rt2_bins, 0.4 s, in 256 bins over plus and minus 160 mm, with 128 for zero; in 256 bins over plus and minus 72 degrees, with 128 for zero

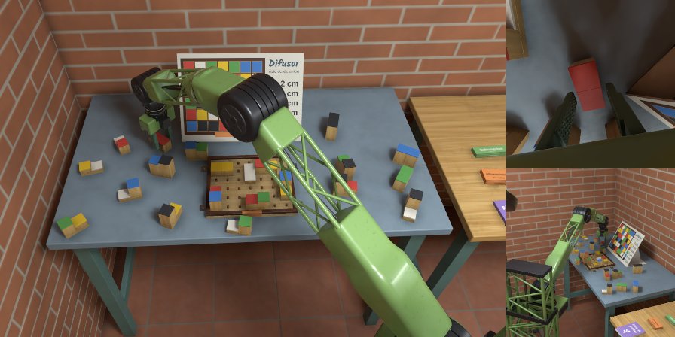R 1070 -88 28, 0 0 -100, 3 -100 0, 50. Base. Camera 173 525 1074, 42 -52 -75, -77 -63 1

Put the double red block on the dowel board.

0 128 128 122 128 128 128 133 128 128 128
